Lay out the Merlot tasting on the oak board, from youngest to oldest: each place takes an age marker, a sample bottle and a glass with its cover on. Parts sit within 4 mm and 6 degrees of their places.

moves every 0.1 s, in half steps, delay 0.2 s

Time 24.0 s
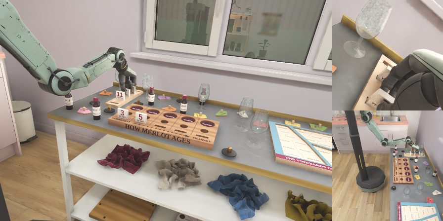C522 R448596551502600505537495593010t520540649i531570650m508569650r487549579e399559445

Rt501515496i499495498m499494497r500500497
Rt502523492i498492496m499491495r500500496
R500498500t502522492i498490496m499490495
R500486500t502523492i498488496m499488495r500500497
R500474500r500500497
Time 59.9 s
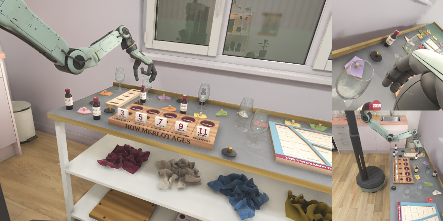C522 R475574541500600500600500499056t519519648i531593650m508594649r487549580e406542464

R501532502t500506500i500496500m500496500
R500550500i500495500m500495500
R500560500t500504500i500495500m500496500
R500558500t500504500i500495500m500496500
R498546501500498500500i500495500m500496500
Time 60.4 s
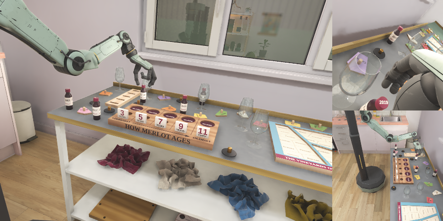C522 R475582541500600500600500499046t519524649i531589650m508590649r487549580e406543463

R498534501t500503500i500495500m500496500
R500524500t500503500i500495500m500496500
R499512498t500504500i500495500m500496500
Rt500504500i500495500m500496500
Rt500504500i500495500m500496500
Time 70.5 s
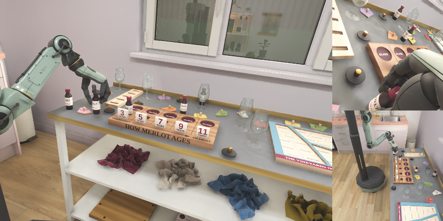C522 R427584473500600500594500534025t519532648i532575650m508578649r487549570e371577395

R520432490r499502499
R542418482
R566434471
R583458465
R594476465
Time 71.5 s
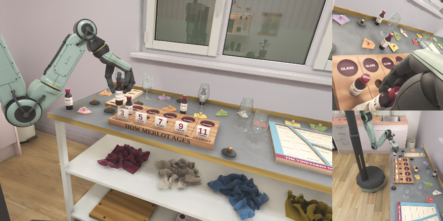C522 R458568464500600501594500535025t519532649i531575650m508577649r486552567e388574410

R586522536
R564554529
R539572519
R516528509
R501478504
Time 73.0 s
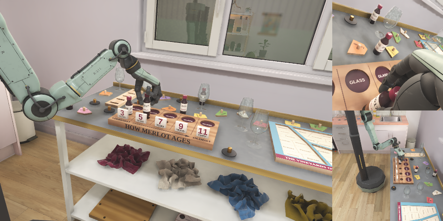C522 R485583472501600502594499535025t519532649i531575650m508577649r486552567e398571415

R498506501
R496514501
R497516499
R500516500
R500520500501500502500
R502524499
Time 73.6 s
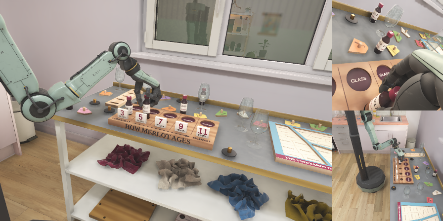C522 R485585472501600502594499535025t519532649i531575650m508577649r486552567e397572414

R501520497501500502500
R501516497
R500508500
Rt502518495i498489496m500494498
hold
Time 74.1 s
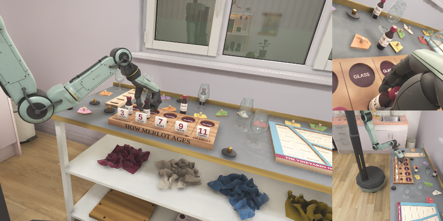C522 R485591472499600502594500535025t519532649i531575650m508577649r486552567e396572413

R500500500
Rt502514497i498492498m500495499
Rt501505499i499497499m500498499
Rt500499500i501500500m500500499
R500498500i500501500m500501500
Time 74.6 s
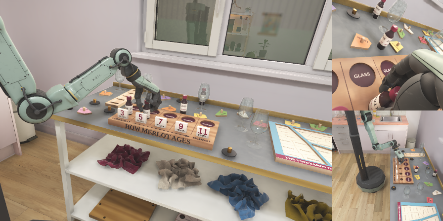C522 R485591472499600502594500535025t519532649i531575650m508578649r486552567e396572413

Rt500499500m500501500
Ri500501500m500501500
Rt500497500i500503500m500503500
Rt500494499i500508499m500507500r500498503
Rt501496500i499508500r501497507
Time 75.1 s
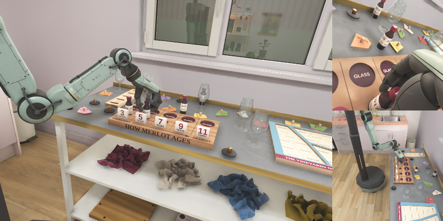C522 R485591472499600502594500535029t519530649i531577650m508579649r486552567e396572413

Rt501499500m500503500r501497508
Rr500499507
R500496500t500499500i500502499m500502500r500500505
R500482500t500495500i500505499m500505500r500500503
R500464500t500493500i500507500m500508500r500500502
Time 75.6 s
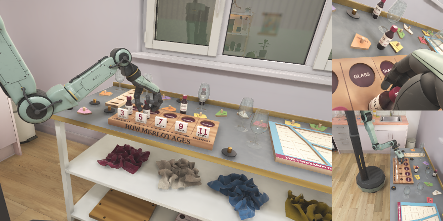C522 R485591472499600502594500535041t519526649i531586650m508586649r487548576e396572413

R500438500
R501422502
R509432507i500501500
R523452517
R548470536
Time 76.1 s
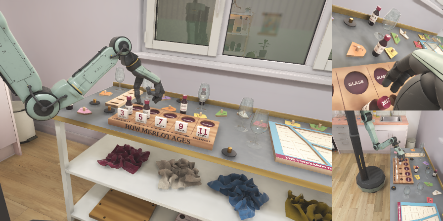C522 R485578472500600502594500535055t519519648i531593650m508594649r486549580e401570416

R571480552498500501500
R581486562
R583490563499500498500
R583496561
R580498560
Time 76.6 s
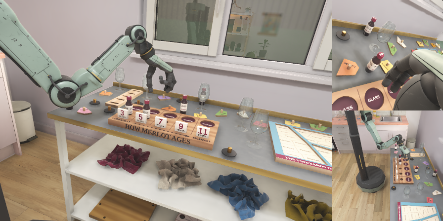C522 R500569483498600501594501535056t519519648i531593650m508594649r486549580e416560427

R577502559
R575504557499500496500
R566510552
R558514547
R542518533
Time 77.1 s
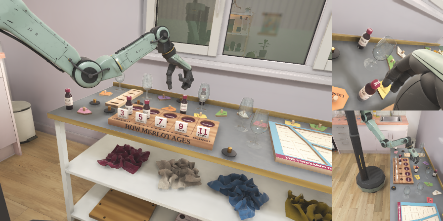C522 R522569499498600499594502535056t519519648i531593650m508594649r486549580e432544439

R524520519
R510516509
hold
R500502500
hold
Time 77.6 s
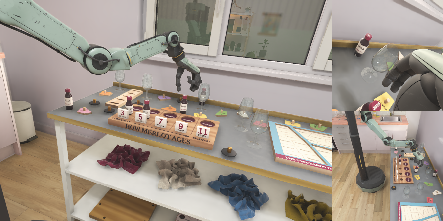C522 R532573507499600499594501535056t519519648i531593650m508594649r486549580e438535444

hold
hold
R498514501t500503500i500497500m500498500
R498532501t500505500i500495500m500496500
R497550499500502500500t500505500i500495500m500496500
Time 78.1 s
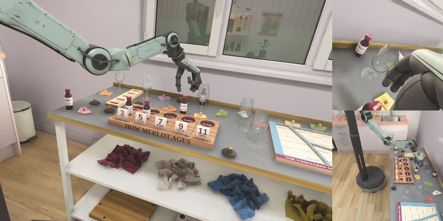C522 R532574507500600500594500535056t519519648i531593650m508594649r486549580e438535443

R499560498t500504500i500495500m500496500
R500558500t500504500i500495500m500496500
R500548500i500495500m500496500
R500534500t500504500i500495500m500496500
R497524499t500504500i500495500m500496500
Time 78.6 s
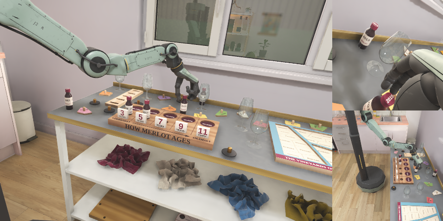C522 R532587507500600500594501534043t520525649i531586650m508588649r486549580e436538443

Rt500504500i500495500m500496500
R500502500t500504500i500495500m500496500
Rt500504500i500495500m500496501
Rt500499500i500499500m500496501
R500500500m500495500
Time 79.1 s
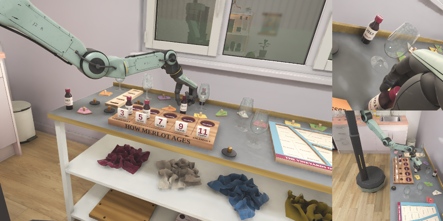C522 R532593507500600500594500534031t520530649i531578650m508582649r486549580e435538442

Rm500494500
Rt500502500i500498500m500499500
Rt500509499i499496499m500498499r500500499
R500498500t501515497i499493498m500496497r500500496
R500488500m500495497
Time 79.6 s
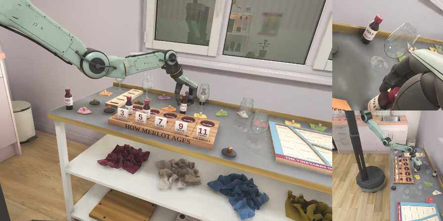C522 R532593507500600500594500534029t520529649i531577650m508576651r486549580e436538442

R500474500t501514497i499492498m500493498r500500496
R500468500r500500497
R497468499r500500497
R491468486t501515496i499492498m500493497r500501497
R483468472t501517496i499491498m500492497r500501497
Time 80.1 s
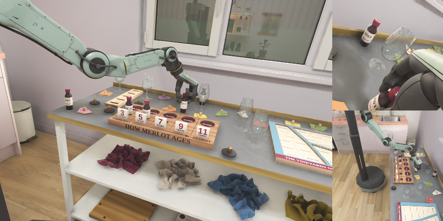C522 R532588507500600500594500534026t519531649i531576650m508576650r486549574e436538442

R474468454t501519495i498490497m500491496r500501497
R467468440i498490497r500501497
R460470427t502519495
R455474419r500501498
R451480416
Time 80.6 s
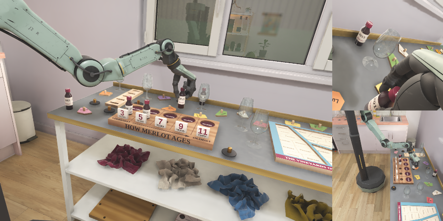C522 R527580498501600500594499534025t519531649i531576650m508576650r486550569e431546436

R451486414
R449496415
R451508414
R461516431
R476520458
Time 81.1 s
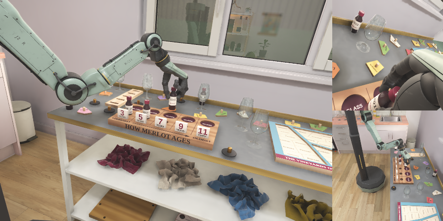C522 R513575475501600501594499534025t519531649i531576650m508576650r486551567e420559423

R490518480
R498516494
R500516500
R500520500
R498516501
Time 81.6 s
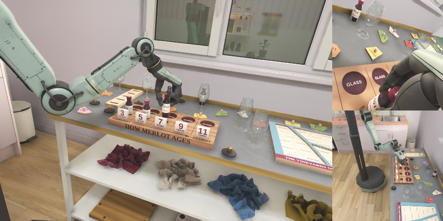C522 R507579464500600500594500534025t519531649i531576650m508576650r486551567e414565417

hold
R500500500
hold
hold
R497504499
R497512499
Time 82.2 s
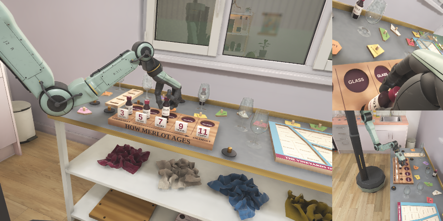C522 R507582464500600500594500534025t519531649i531576650m508576650r486551567e413565416

R498516501
R500516500
R500518500502500499500
R499522498503500501500
R499522498503500501500
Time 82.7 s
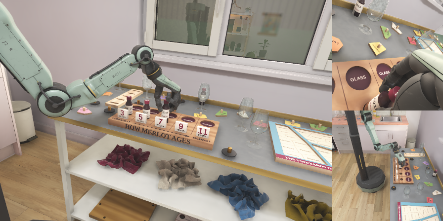C522 R507586464500600500594500534025t519531649i531576650m508576650r486551567e411566415

R501518497
R499510498502500499500
hold
hold
Rt502518495i499491497m499492497r500501500
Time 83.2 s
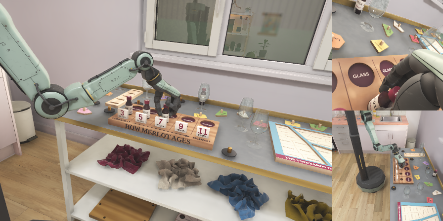C522 R507591464500600502594500534025t519531649i531576650m508576650r486551567e409567414

Rt501509498i499496499m500496499
Rt500499500i499500500m501500500r500499500
Ri500501500m500501500r500499500
hold
Rt500500499i500501500m500501500
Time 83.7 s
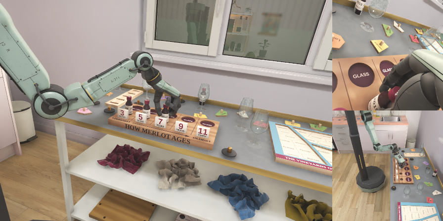C522 R507591464500600502594500534028t519530649i531577650m509577650r486551567e409567414

R500498500t500499500i500501500m500502500
Rt500495500i500506500m500506500r500500501
Rt500494500i500509499m500508499r500498506
Rt500497500i500507500m500506500r500499506
Rt500501500i500503500r500499507
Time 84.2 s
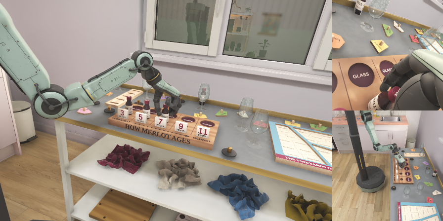C522 R507591464500600502594500534036t519526649i531581650m508582650r486551568e409567414

R500496500t500501500i500502500m500502500r500499506
R500480500t500497500i500505500m500505500r500499505
R500460500t500493500i500507500m500508500
R500432500m500506500
R497416499r500500501
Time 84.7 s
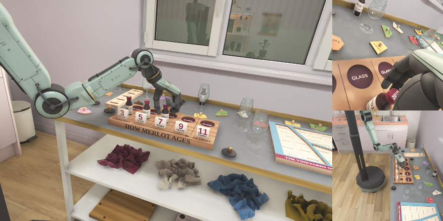C522 R507587464500600502594499534047t519523649i531590650m508589650r486548579e410567414

R481430505500496500500
R457458512498492501500
R429476520499490503500
R405484527501490502500
R397490528500490500500
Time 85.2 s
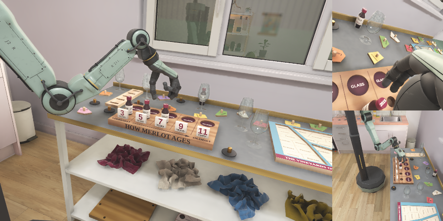C522 R501571466500600502593499537056t519518649i531593650m508594650r486548580e414565417

R395494529498488501500
R395498529499486503500
R393500529499486503500
R393500529499486503500
R393500529501484502500
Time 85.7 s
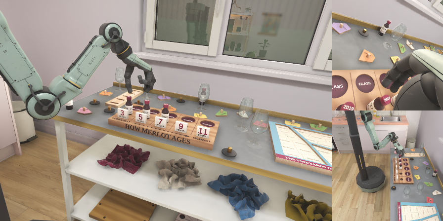C522 R472569473500600502588499548056t519518649i531593650m508594650r486548580e400570417

R393502529500484500500
R393502529498484501500
R393500529499484503500
R396500530501484502500
R395500529499484503500
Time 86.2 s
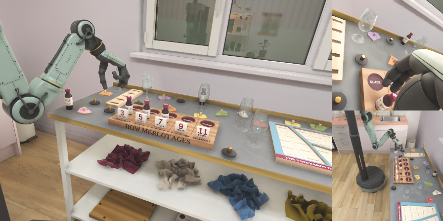C522 R443568481501600501580499560056t519518649i531593650m508594650r486548580e386574413

R393500529499486503500
R393502529501486502500
R393502529501486502500
R395504529499488503500
R398508530499490503500
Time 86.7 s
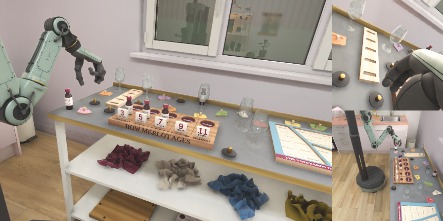C522 R413568489501600501571499570056t519518649i531593650m508594650r486548580e377575411

R407512526501490502500
R420516521501492502500
R445520514
R469520509499496503500
R487514505
